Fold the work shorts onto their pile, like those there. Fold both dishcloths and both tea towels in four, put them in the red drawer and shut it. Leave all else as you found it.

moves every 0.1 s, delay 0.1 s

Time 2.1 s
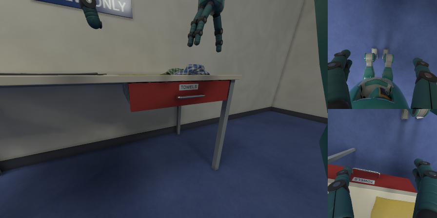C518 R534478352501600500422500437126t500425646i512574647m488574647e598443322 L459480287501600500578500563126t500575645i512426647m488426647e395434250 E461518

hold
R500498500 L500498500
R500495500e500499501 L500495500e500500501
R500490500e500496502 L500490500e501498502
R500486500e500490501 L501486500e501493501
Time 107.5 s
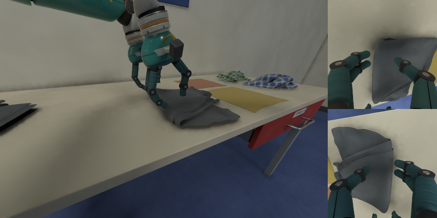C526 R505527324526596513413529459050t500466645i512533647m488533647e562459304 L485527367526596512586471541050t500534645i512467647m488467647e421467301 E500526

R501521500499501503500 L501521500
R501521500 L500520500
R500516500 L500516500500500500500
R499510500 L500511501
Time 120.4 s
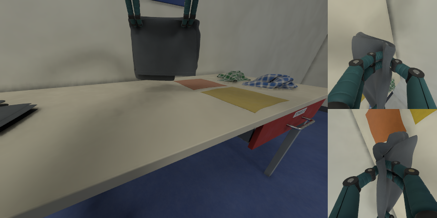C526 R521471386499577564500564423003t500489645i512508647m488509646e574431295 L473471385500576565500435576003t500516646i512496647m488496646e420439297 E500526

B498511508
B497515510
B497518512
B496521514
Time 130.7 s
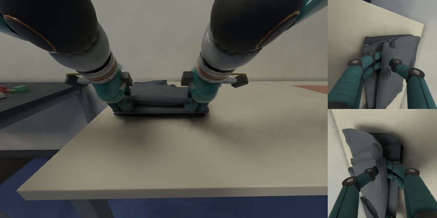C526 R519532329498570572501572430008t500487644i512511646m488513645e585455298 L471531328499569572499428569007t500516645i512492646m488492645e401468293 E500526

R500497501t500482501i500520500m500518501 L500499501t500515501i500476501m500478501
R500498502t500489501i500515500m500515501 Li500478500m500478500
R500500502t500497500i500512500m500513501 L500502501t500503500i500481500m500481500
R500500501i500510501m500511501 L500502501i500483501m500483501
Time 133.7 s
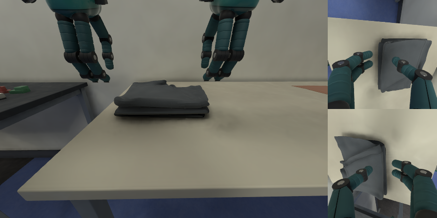C526 R524505316500595531502531405040t500471646i512528647m488528647e597434287 L466505314499595531499469595040t500529646i512472647m488472646e392447286 E500526

R508475515490500500500e500492496 L492475515490500500500
R506481513493500500500 L494481513492500500500
R504488510495500499500 L496488510495500500500
R502495505 L498495505
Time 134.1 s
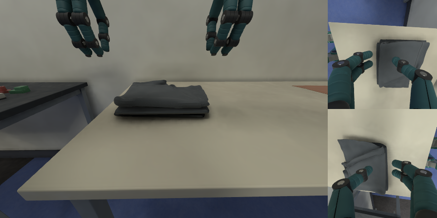C526 R528494322499599516502516401040t500471646i512528647m488528647e597431285 L463494320500599516499484599040t500529646i512472647m488472646e393443285 E500526

R500498502
L500500500
hold
hold
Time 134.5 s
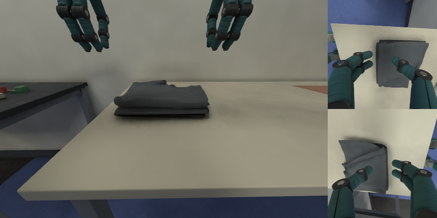C526 R528493322500599515502515401040t500471646i512528647m488528647e597431285 L463493321500599515499485599040t500529646i512472647m488472646e393442285 E500526

hold
R500501500
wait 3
R500503508499500500500t500505500i500495500m500495500 L502503507499500500500t500494500i500505500m500505500
R499507516498500500500 L504507516498500500500
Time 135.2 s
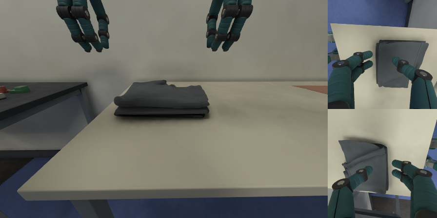C526 R528494323500599515502515401040t500471646i512528647m488528647e597431286 L463494322500599515499485599040t500529646i512472647m488472646e393442285 E500526

R499511525496500500500t500505500i500495500m500495500 L507511526496500500500t500494500i500505500m500505500
R498513531495500501500t500503499i500498499 L509513532495500500500t500499500i500501500m500501500
R498515533495501501500t500511497i500492498m500492498 L510515534495500500500t500493498i500505499m500505499
R497514534496501500500t500504499i500497499m500497499 L510515535496501500500t500499500i500503500m500502500
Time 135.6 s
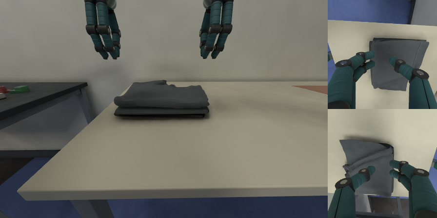C526 R527500336500600507501507400025t500479644i512521646m488521646e590437292 L467499335500600507499493600027t500522645i512478646m488478646e403447292 E500526

R497514533496500500500t500509498i500492499m500492498 L509514534496501500500t500495498i500504499m500503499
R498514532496500500500t500496502i500502501m500502501 L509513532496500500500t500502501i500500501m500500501
R499511525497500500500 L507511525497500500500
R499507516 L505507517
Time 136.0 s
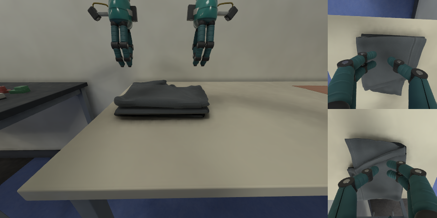C526 R527505348500600501501501400019t500482644i512518646m488518646e583442297 L470505348500600501499499600023t500520645i512480647m488479646e413451297 E500526

R499502507500500500500 L502503508500500500500
hold
R500500500
hold
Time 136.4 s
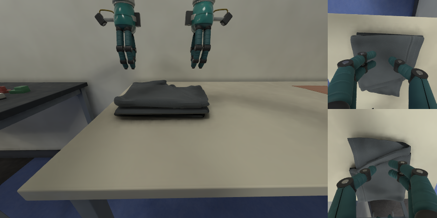C526 R526506351500600500501500400025t500479646i512520646m488520647e579444298 L471506351500600500500500600025t500522646i512479647m488479647e417452299 E500526

hold
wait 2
B500498500
B500497500
B500495500
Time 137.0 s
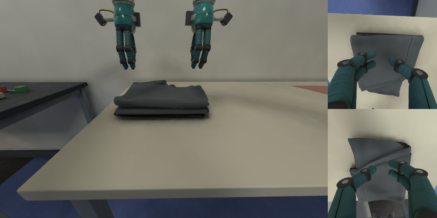C526 R526506351500600500501500400025t500479646i512520646m488520647e579444298 L471506351500600500500500600025t500522646i512479647m488479647e417452299 E500526

B500494500
B499493500
B499491500
B499490500
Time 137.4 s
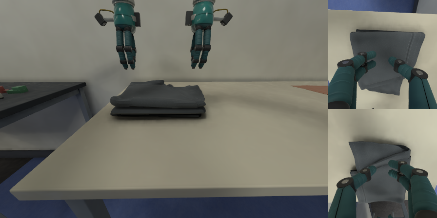C526 R526506351500600500501500400025t500479646i512520646m488520646e579444298 L471506351500600500500500600025t500522646i512479647m488479647e417452299 E500526

B500489500
B500487500
B499485500
B499484500
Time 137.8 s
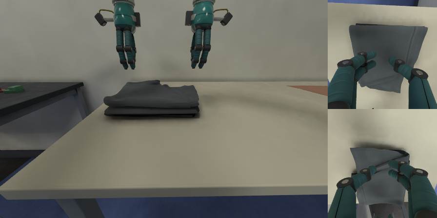C526 R526506351500600500501500400025t500479646i512520646m488520647e579444298 L471506351500600500500500600025t500522646i512479647m488479647e417452299 E500526

B499483500
B499482500
B499480500
B498479500
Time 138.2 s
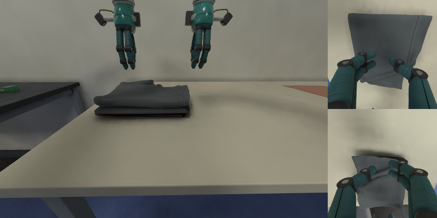C526 R526506351500600500501500400025t500479646i512520646m488520647e578444298 L471506351500600500500500600025t500522646i512479647m488479647e416452299 E500526

B498478500
B499476501
B499475501
B498474500
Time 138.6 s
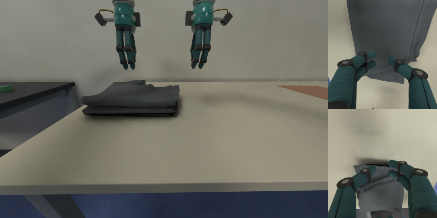C526 R526506351500600500501500400025t500479646i512520646m488520647e579444298 L471506351500600500500500600025t500522646i512479647m488479647e417452299 E500526

B498473500
B498472500
B499471500
B499470500
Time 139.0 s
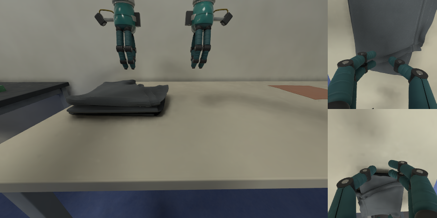C526 R526506351500600500501500400025t500479646i512520646m488520647e579444298 L471506351500600500500500600025t500522646i512479647m488479647e417452299 E500526

B498469500
B498468500
B498467500
B498467501
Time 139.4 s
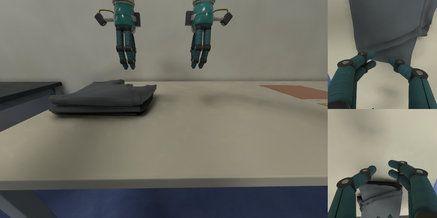C526 R526506351500600500501500400025t500479646i512520646m488520647e577444298 L471506351500600500500500600025t500522646i512479647m488479647e415452299 E500526

B498465501
B498465500
B498464500
B498464500
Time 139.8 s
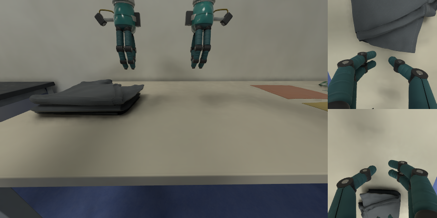C526 R526506351500600500501500400025t500479646i512520646m488520647e579444298 L471506351500600500500500600025t500522646i512479647m488479647e417452299 E500526

B498463500
B497462500
B497462500
B498461500
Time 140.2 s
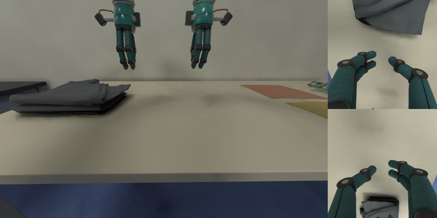C526 R526506351500600500501500400025t500479646i512520646m488520647e577444298 L471506351500600500500500600025t500522646i512479647m488479647e415452299 E500526

B498461501
B498461501
B498460500
B497460500
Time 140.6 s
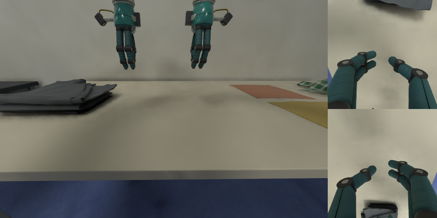C526 R526506351500600500501500400025t500479646i512520646m488520647e577444298 L471506351500600500500500600025t500522646i512479647m488479647e415452299 E500526

B497460500
B498459500
B498460500
B498460501
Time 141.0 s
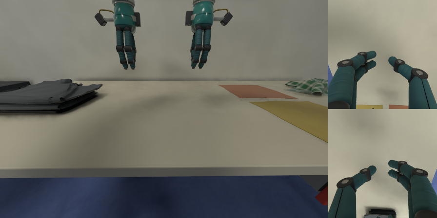C526 R526506351500600500501500400025t500479646i512520646m488520647e577444298 L471506351500600500500500600025t500522646i512479647m488479647e415452299 E500526

B497460501
B497460500
B498460500
B498460500
